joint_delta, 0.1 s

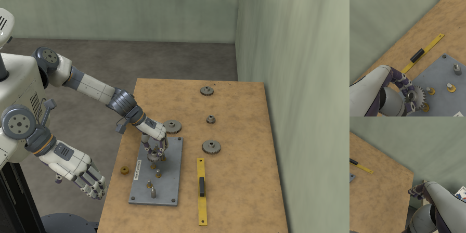R joints 104 69 -62 119 -94 100 -132, 456 -298 357, 0 0 -100, 100 0 0, 96, tips 15 -12 123, 21 106 124, 4 106 125, -13 107 122, -28 104 102. L joints 45 21 -43 118 21 -109 52, 527 91 105, 0 0 -100, -100 -5 0, 16, tips 15 -29 124, 25 -61 126, 6 -58 125, -10 -43 56, -22 -41 50. Torso joints 689. Camera 840 -865 1105, -19 74 -64, 97 23 -1

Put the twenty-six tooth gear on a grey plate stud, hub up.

R500501500501500500500500 L523426450457460486532485t502484495i498511496m500505498r500500500l500500500
